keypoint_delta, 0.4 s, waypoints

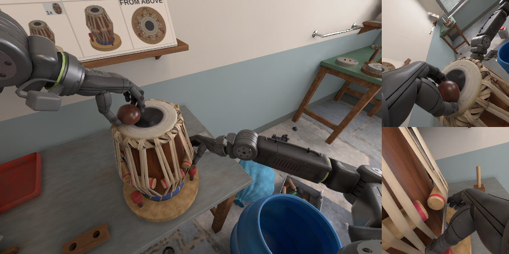R -19 442 338, -76 57 -30, -37 -1 93, 81, tips 13 -11 103, 18 89 104, 3 90 105, -10 90 102, -24 88 85. L -135 218 274, 10 99 11, -71 14 -69, 42, tips 13 -13 104, 18 -67 106, 3 -69 106, -11 -63 102, -23 -62 92. Base. Head -14 43. Camera 1290, 0 68 73, 100 0 0

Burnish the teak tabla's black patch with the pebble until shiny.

R499500500501500501501500501t500500500i500500500m500500500r500500500l500499501 L515503517511499509490504488t501468491i499519496m501513497r501505499l500500500 B500500500
